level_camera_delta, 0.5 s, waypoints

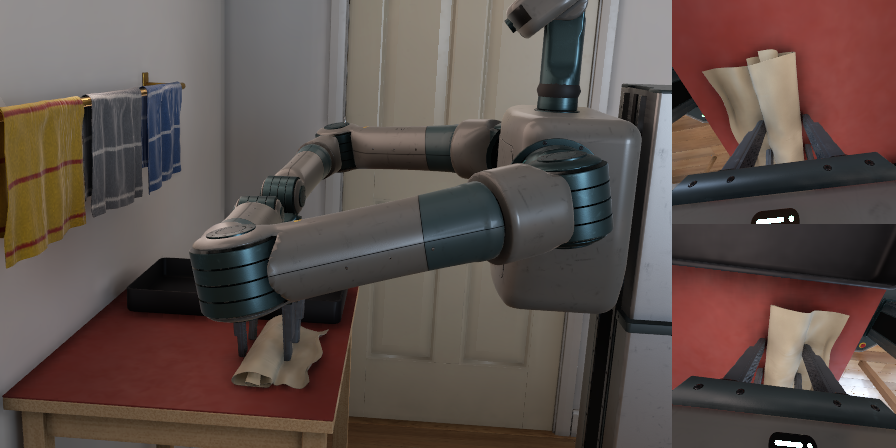R -96 522 1312, -3 97 -24, 99 0 -13, 69. L -106 522 1238, 3 97 24, -99 0 13, 69. Base. Camera 539, 1 23 97, 100 -3 0

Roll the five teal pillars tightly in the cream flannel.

R506501500500500500494 L507500499500500500494 B500500500
